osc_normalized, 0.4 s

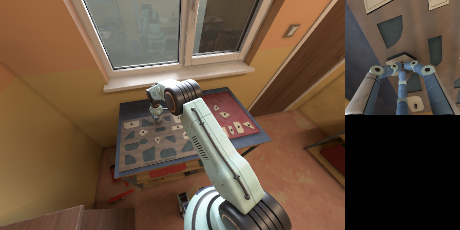R 591 187 41, 0 -1 -100, -68 73 -1, 7, tips 0 -10 146, 10 6 146, -10 6 146. Base. Head -13 52. Camera 45 193 754, 61 -14 -78, -22 -98 0

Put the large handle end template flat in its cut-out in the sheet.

[-0.002, -0.007, -0.041, 0.000, 0.000, 0.000, 1.00, 0.000, 0.000, 0.000, 0.000, 0.000, 0.000, 0.000, 0.000, 0.000, 0.000, 0.000, 0.000, 0.000, 0.000]
